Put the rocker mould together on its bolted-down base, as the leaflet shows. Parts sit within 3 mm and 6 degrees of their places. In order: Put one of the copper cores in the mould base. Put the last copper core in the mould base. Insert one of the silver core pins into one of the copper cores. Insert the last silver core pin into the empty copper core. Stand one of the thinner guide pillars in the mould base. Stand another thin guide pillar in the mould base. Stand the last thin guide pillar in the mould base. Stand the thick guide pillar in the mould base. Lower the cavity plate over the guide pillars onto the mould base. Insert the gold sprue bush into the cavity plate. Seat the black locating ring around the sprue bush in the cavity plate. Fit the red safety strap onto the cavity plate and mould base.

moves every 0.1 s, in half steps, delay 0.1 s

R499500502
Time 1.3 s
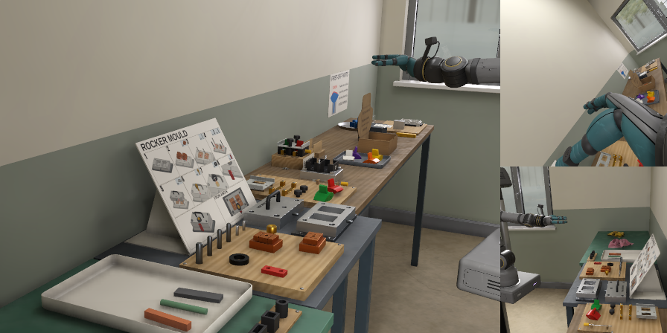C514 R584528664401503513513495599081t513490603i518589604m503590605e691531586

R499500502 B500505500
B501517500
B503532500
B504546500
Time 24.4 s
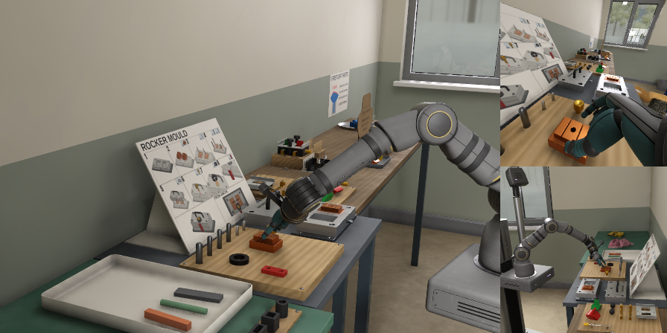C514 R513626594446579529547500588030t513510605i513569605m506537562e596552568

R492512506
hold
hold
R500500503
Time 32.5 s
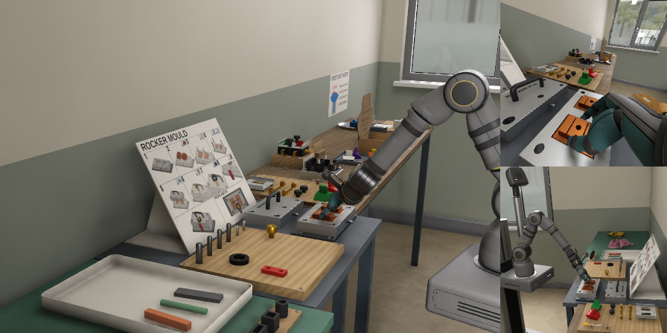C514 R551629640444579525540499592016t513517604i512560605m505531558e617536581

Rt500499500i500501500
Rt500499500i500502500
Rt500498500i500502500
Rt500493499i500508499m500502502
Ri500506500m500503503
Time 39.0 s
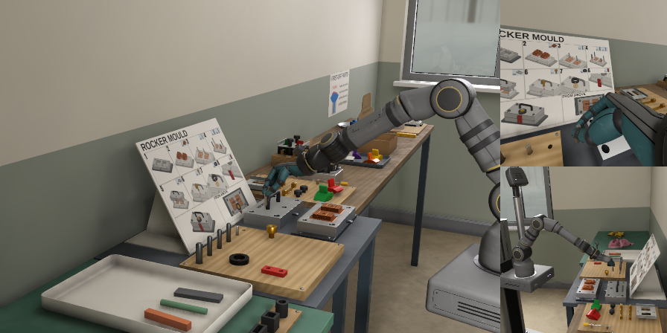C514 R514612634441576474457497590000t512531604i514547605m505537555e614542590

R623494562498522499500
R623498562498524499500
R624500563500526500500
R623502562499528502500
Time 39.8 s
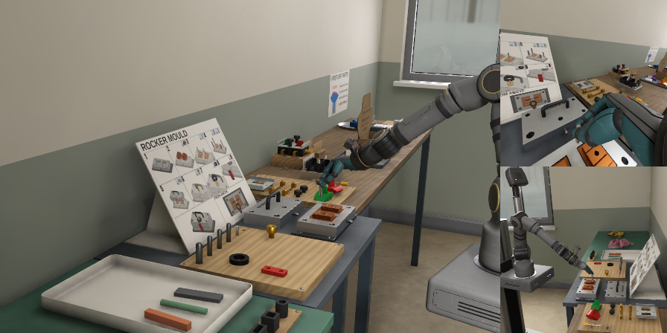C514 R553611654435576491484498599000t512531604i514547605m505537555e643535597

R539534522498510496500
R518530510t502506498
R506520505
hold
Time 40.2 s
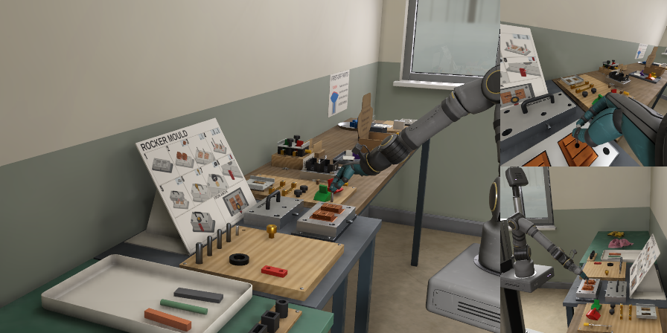C514 R559616658436577494490499599000t513531604i514547605m505537555e646536599

hold
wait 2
R498502499503500500500
R500504497504500501500
R500508497504500501500
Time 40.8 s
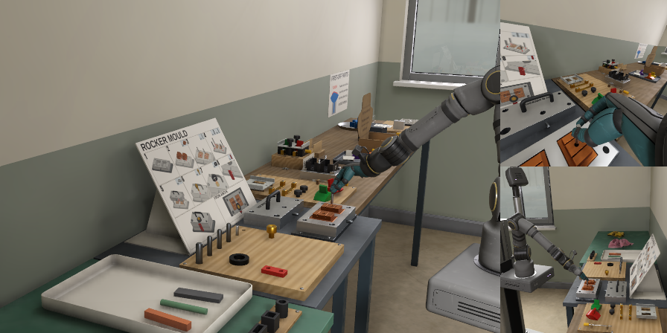C514 R559617658436577494490499599000t513531604i514547605m505537555e647536600

R498510499
R500512500
R500514500
R500518500
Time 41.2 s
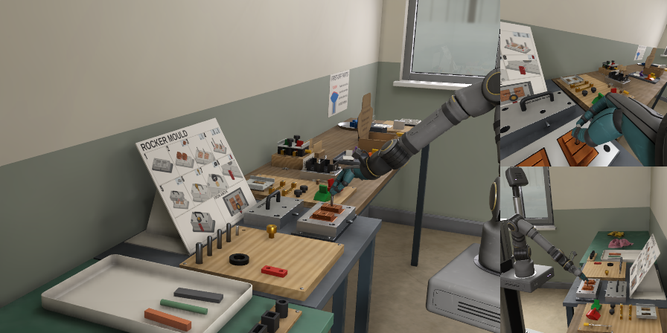C514 R559618657436577496490497599000t513531604i514547605m505537555e648538602

R499524502e509518526
R499528502e510522529
R500528500t500505499e510522529
R500522500
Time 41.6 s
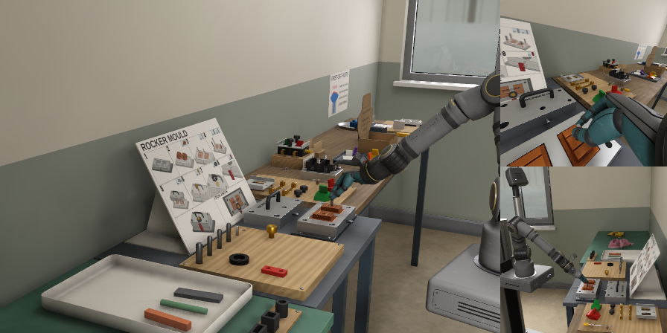C514 R559622657436577496490497599000t513531604i514547605m505537555e649540605

R500516500
hold
hold
hold
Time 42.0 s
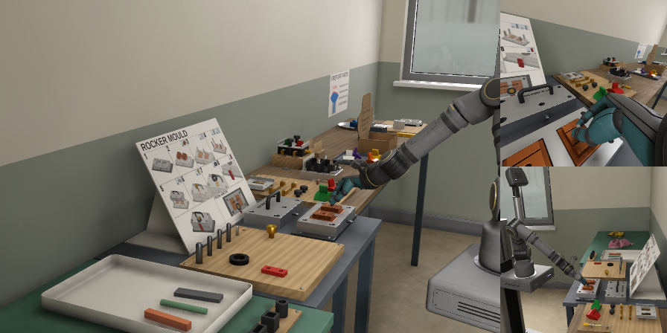C514 R559625657436577496490497599000t513531604i514547605m505537555e650542608

hold
Rt500503499i500497499
Rt500499500i500499500
Ri500501500
Rt500498500i500502500
Rt500498500i500502500
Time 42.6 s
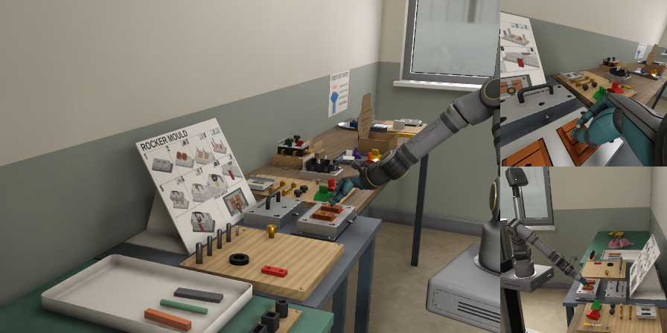C514 R559625657436577496490497599001t513529605i513548605m505537555e650542609

Rt500497500i499503500
Rt500495500i499506500m500500502
Rt500495500m500499503
Rm500498504
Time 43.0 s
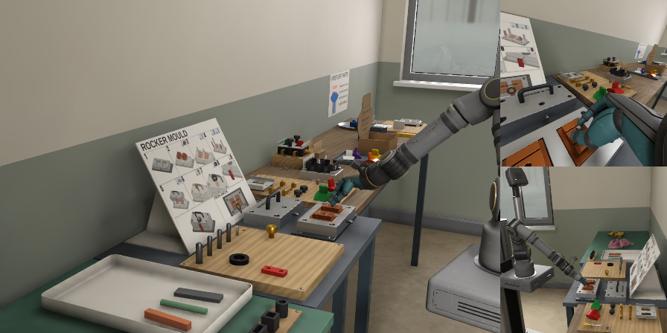C514 R559625657436577496490497599006t513526605i513552605m505537556e650542609

Ri500502500m500499503
Rm500500503
Ri500501500m500500502
R504492501m500500502
R516478500501500498500m500501501
R512468495505496497500m500501501
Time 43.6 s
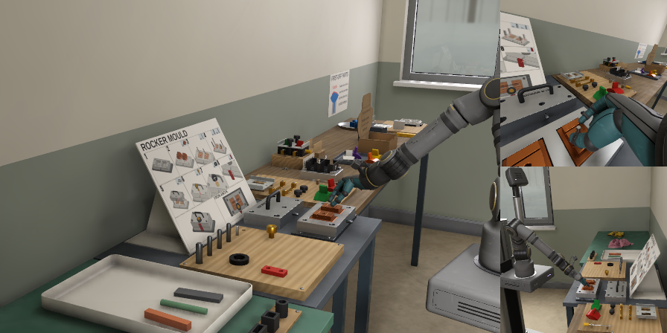C514 R559625657436577496490497599010t513523605i513556605m506535561e650542608

R497468485512492492500
R465474470511486491500
R427482454508478491500
R397488442500474494500
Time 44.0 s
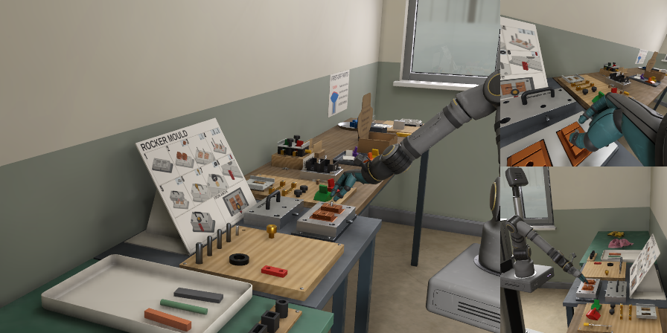C514 R559620655439579497486493599011t512523605i513556605m506536562e648538603

R381496433494472498500
R374498430492472501500
R372500428490472502500e424520506
R370500427489472504500e419524502
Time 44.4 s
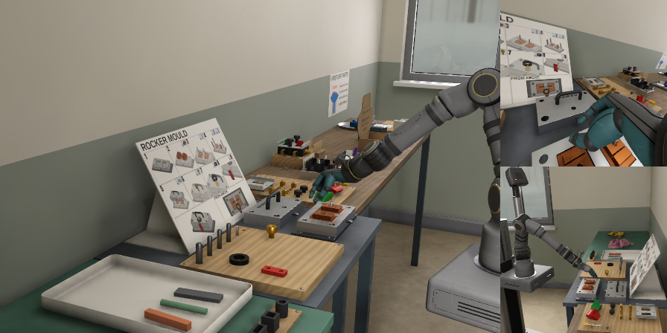C514 R542619645442580487471495596011t512523605i513556605m506536562e637539602

R372500428489474504500e413524492
R375500431492476504500
R387502436495478503500
R394502442497480503500e399522430
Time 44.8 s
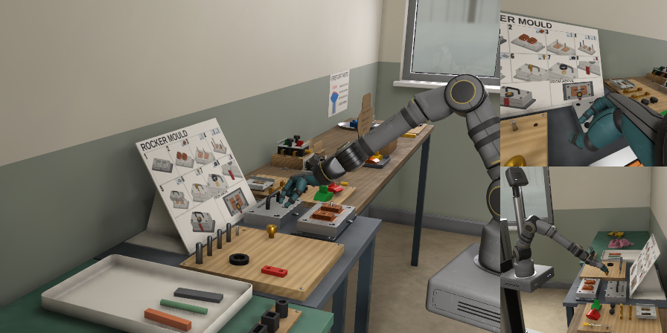C514 R521620633443578473458500591011t513523605i513556605m506536562e623542601

R400506444499480504500e401528424
R403510444500480503500e409538431
R422518453502484501500
R445524466
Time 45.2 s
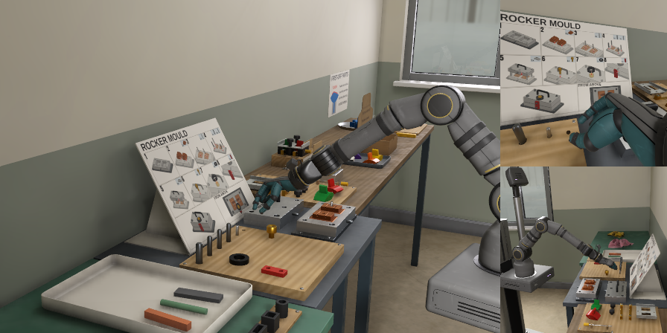C514 R505621623445577466447501585011t513523605i513556605m506536562e607547590

R469520481
hold
hold
hold
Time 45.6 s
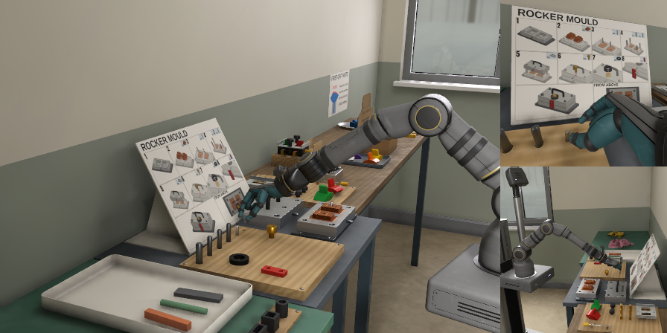C514 R497624618447577464444500583011t513523605i513556605m506536562e601551587

hold
hold
R495508496
R489518491
R485524490
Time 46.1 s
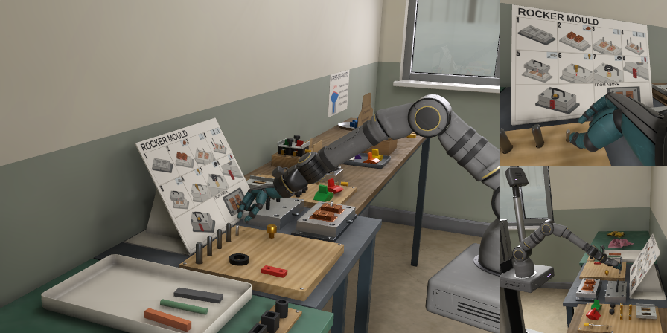C514 R497625618447577464444500583011t513523605i513556605m506536562e601552588

R485522490
R486520491
R488518492
hold
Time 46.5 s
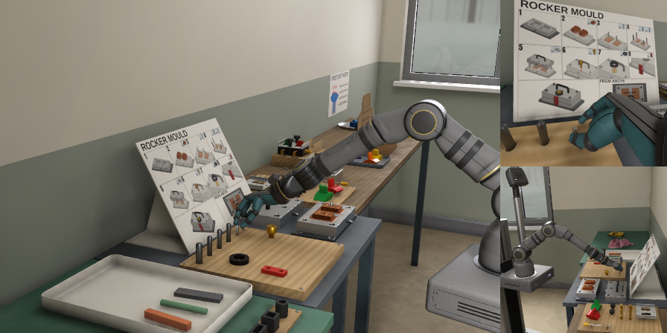C514 R494629616447577464444500583011t513523605i513556605m506536562e599554589

R496504499
hold
R500500500
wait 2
Rt500505500i500496500
hold
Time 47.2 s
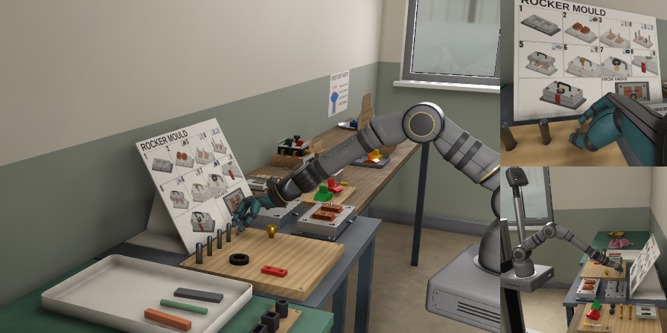C514 R493630616447577464444500583011t513523605i513556605m506536562e598556589

Rt500505500i500495500
Rt500505500i500495500
Rt500505500i501495500
Rt500505500i501495500
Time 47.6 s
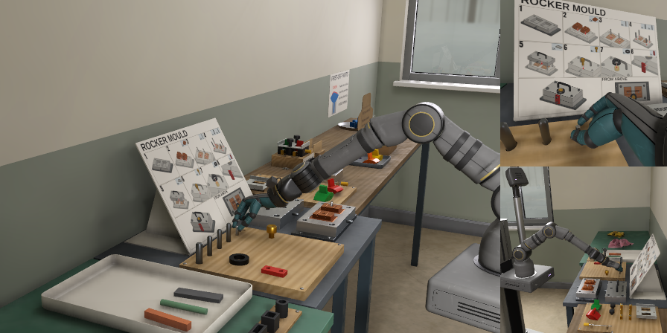C514 R493630616447577464444500583003t513528605i513551605m506536562e598556589

Rt500505500i501495500
Rt500503499i500497499
Rt501506497i501494497m500500498
Rm500500497
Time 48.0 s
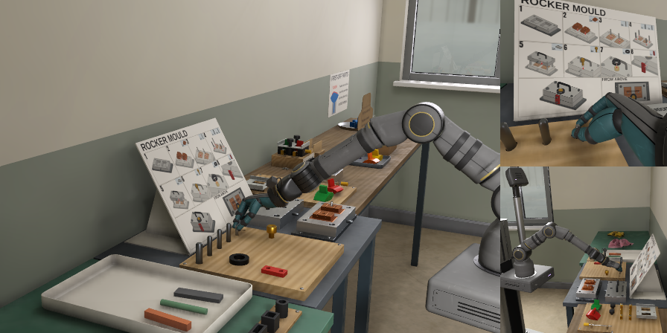C514 R493630616447577464444500583000t513531605i514548606m506536562e598556589

R502490501t500508498i501492498
R502472501m500500497
R504450501500500503500m500500497
R506432502
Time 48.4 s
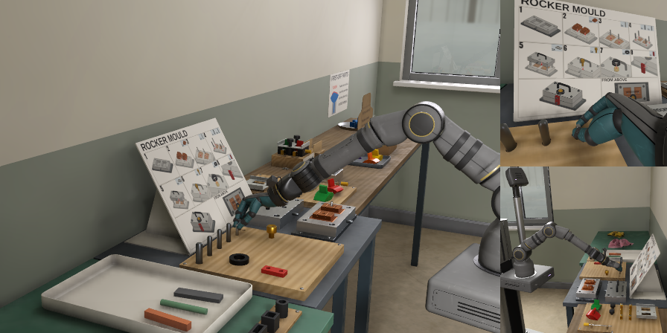C514 R493629616447577464444500583000t512531605i513548606m506536559e598555588

R527424512502502504500
R554420522503506505500t502508497m500501498
R587430537502510504500
R612446547502514501500e594432519
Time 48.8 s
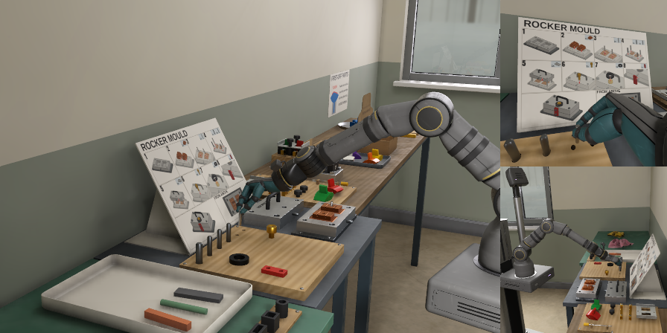C514 R497618617445576465445498583000t512532605i513547606m506537556e602549583

R624468552501516498500e594440516
R631482553500518497500e583446494
R635494554498520499500e570454476
R635500554498522499500
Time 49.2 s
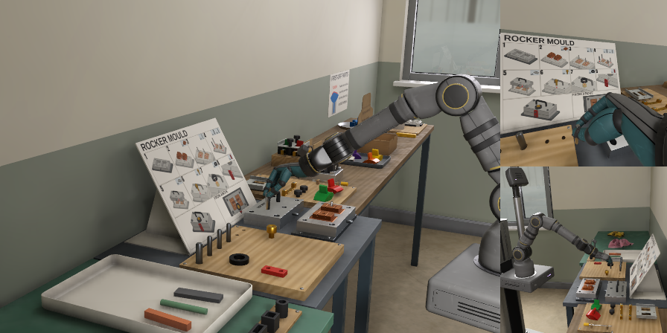C514 R515610625442576471452497588000t513532604i513548606m506538555e617538586

R634502556500526500500
R634502556500528500500
R624508552498526499500
R607518544497524497500
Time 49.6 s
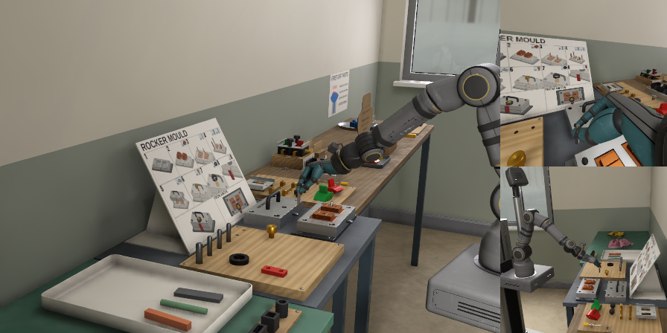C514 R537610634438576479464497593000t513532604i513548606m506538555e627532580

R578528532497518495500
R544536519
R521532510
R506522505
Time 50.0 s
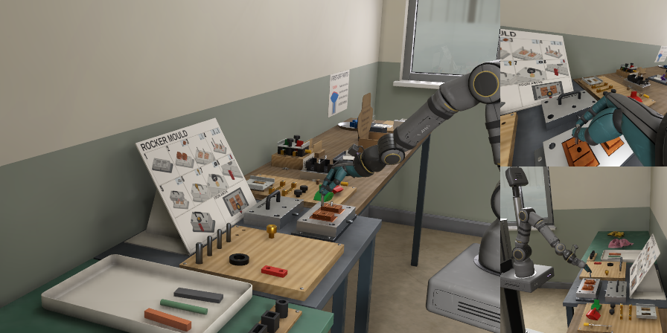C514 R551614640437576485475499597000t513532604i513548606m506538555e631531578

hold
hold
hold
hold
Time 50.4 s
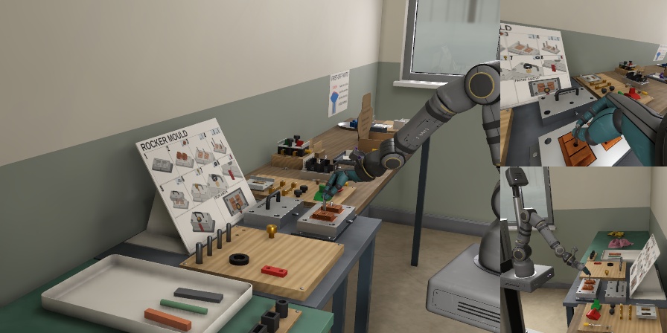C514 R552617641438577485476499597000t513532604i513548606m506538555e629531579

hold
R498500499502500501500
R498502499503500503500
R500504497505500504500
R500504497505500504500
R501502498505500504500
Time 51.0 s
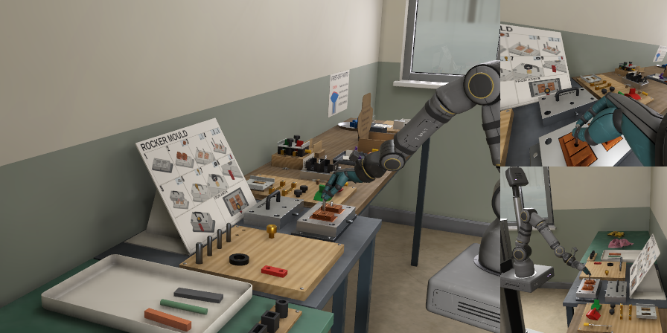C514 R552617641437576486476498597000t513532604i513548606m506538555e629531579

R500502500505500504500
hold
hold
hold
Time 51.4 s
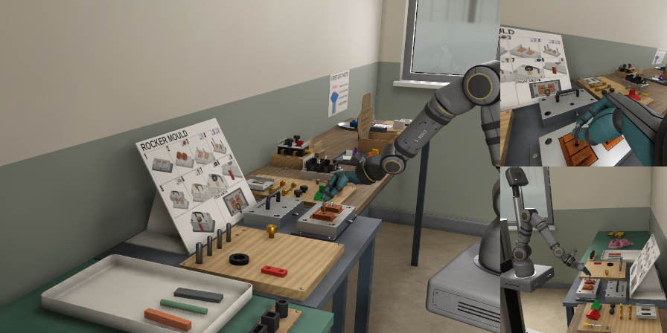C514 R552617640435575488476495597000t513532604i513548606m506538555e628532578

hold
R500502500
hold
R501504498
R500506500
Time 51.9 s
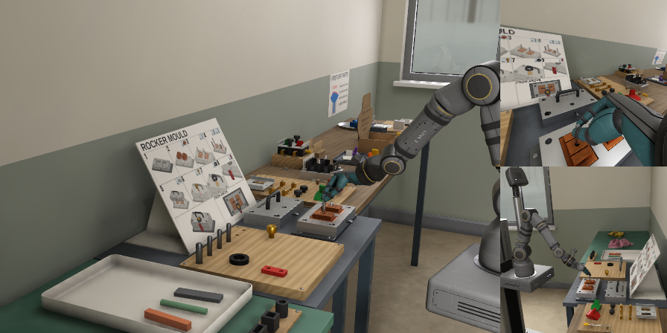C514 R552618640435575488476495597000t513532604i513548606m506538555e627532578

R500510500t502507498
R500512500
R502518501
R502524501
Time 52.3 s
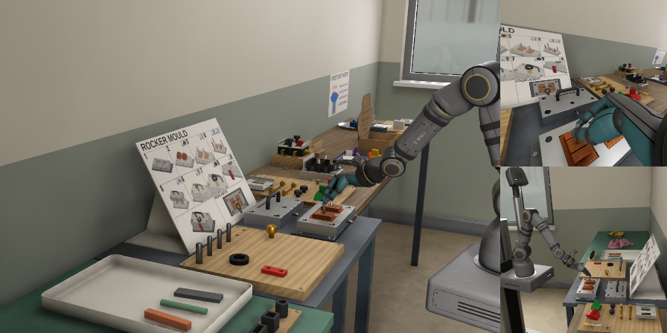C514 R552619640435575488476495597000t513532605i513548606m506538555e626532578

R500528503
R499530502
R499524502
R500518500
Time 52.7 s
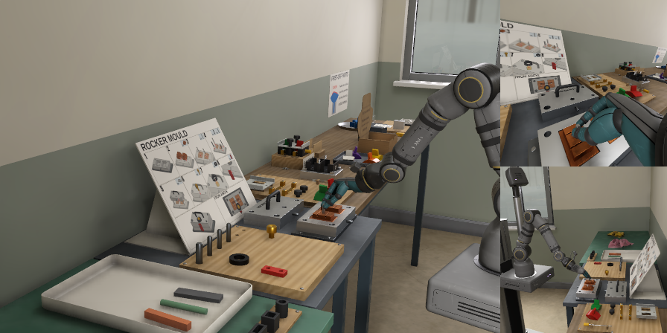C514 R552623640435575488476495597000t513531605i513547606m506538555e623533579

hold
hold
hold
hold
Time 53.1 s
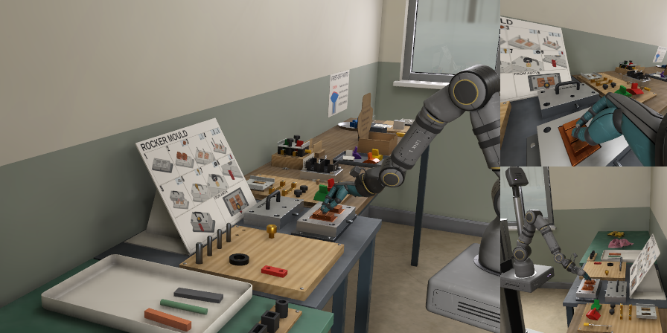C514 R552625640435575488476495597000t513531605i513547606m506538555e621534580

Rt501503499i501496498
Rt500499500i500499500
Ri500501500
Rt500499500i500502500
Rt500498500i500502500
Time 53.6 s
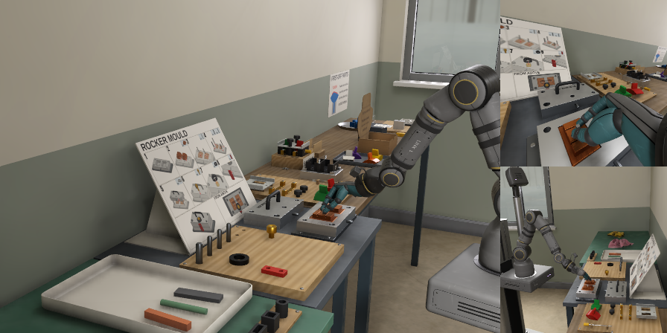C514 R552625640435575488476495597001t513530605i513549606m506538555e621534580

Rt500497500i499503500
Rt500492500i499508500m500499502
Rt500492500m500499504
Rm500500503
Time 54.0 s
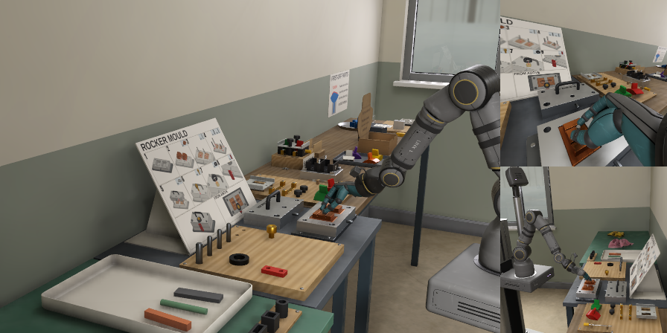C514 R552625640435575488476495597007t513525605i513553606m506537556e621534580

Rm500501503
Rm500500502
hold
Rm499500502
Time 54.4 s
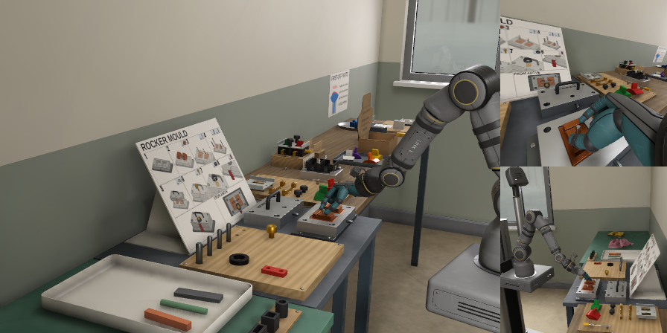C514 R552625640435575488476495597014t513521605i512558606m506537560e621534580

hold
Rm500500502
hold
R506492502
R516478503
R514466499499498504500
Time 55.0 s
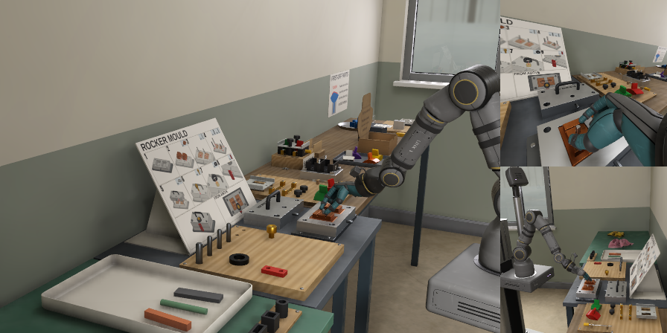C514 R552625640435575488476495597014t513521605i512558606m506537562e621534580

R501460490496496507500
R468464476494490508500
R434472463493482505500
R404482453492474501500
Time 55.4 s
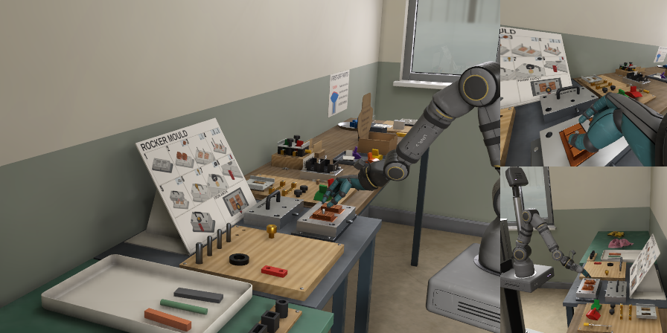C514 R552620639433573486474495596014t513521605i512558606m506537562e626532579

R386490446493470496500
R379496442494470495500
R376498442495472496500
R374498441498474496500e453530528
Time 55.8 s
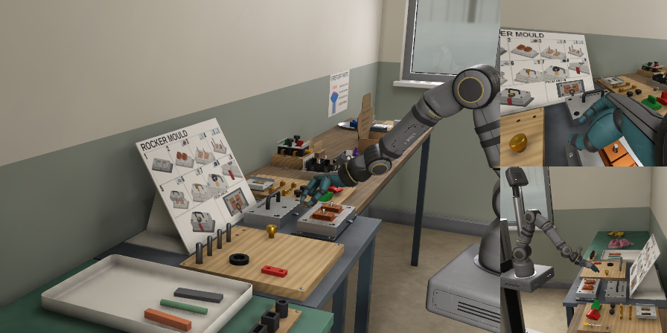C514 R536617630437573473460500592014t513521605i512558606m506537562e622534580

R374498441498476496500
R374498441500480497500
R376500439502482501500
R382504442503484503500
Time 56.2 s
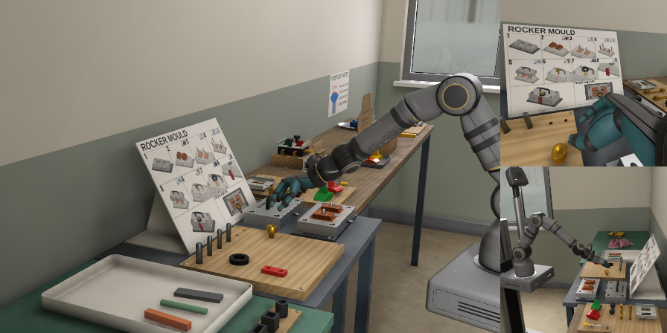C514 R515618620444574464447502585014t513521605i512558606m506537562e614539585

R392510445503486503500
R410516455502490501500
R433522464
R460520476
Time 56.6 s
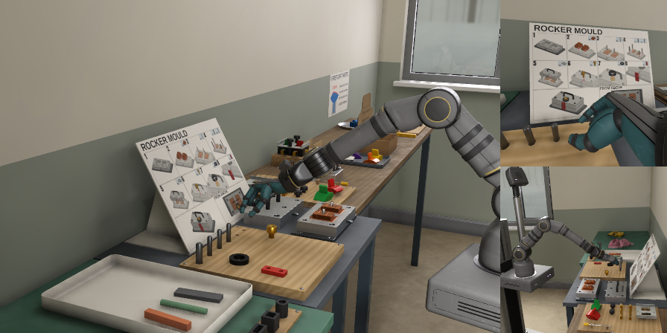C514 R497619610447574460440500580014t513521605i512558606m506537562e604548585

hold
hold
R500500500
R502500501500498500500
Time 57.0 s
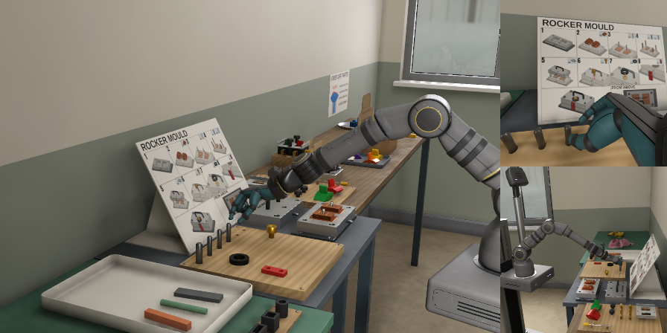C514 R492622607447574460440500580014t513521605i512558606m506537562e599551583

hold
hold
hold
hold
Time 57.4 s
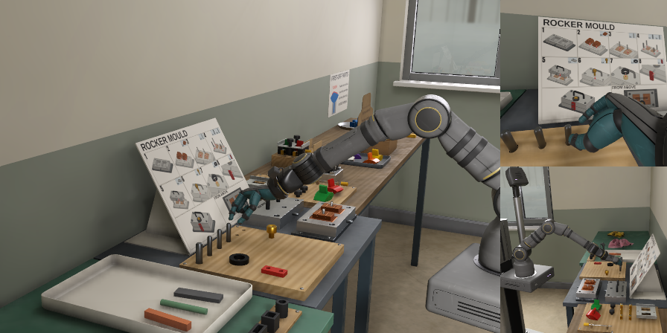C514 R492622607447575459439500579014t513521605i512558606m506537562e599551584

hold
R499498502
R499496502
hold
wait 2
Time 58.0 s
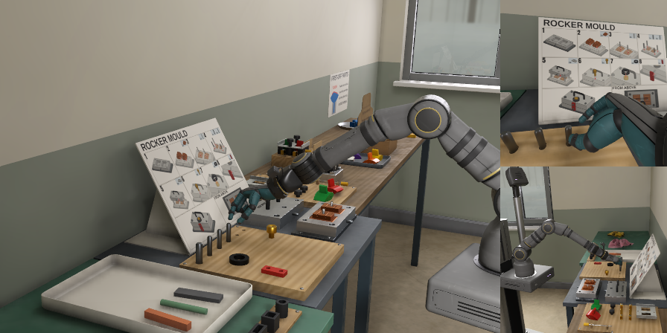C514 R492622607447574459439500579014t513521605i512558606m506537562e599551583

hold
R496510499
R490518494
R486524491
R485522490
